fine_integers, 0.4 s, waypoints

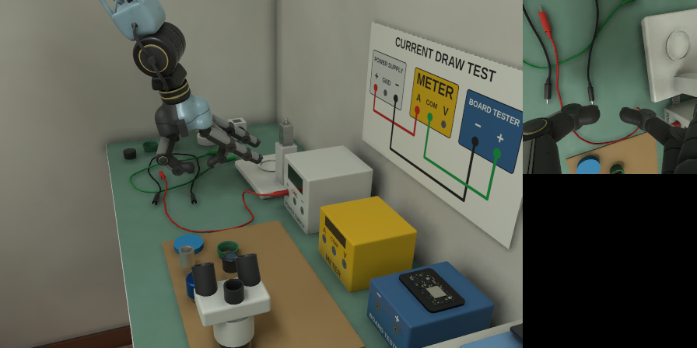R 715 -18 845, 25 -3 -97, 74 -64 21, 26, tips 0 -26 158, 30 125 156, 0 24 160, -30 122 159. Camera 102 -793 1321, 64 62 -45, 69 -72 -1
71533,-1829,84483,27085,12589,3276,2648,0,-2594,15753,3034,12526,15646,0,2384,15983,-3034,12214,15930

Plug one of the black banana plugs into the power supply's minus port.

70674,585,82388,30145,6876,-11,2674,0,-2553,15717,3034,12518,15654,0,2393,15975,-3034,12601,15544
